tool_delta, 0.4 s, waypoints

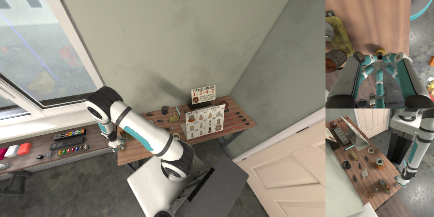R -366 909 350, -1 100 0, -76 0 -65, 34, tips 0 -25 147, 23 -8 146, 15 20 146, -15 20 146, -23 -8 146. Base. Camera 1008, 0 76 64, 100 0 0

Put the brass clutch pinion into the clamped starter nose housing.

R501498541500501499501t500500500i500500500m500500500r500500500l500500500 B500500500
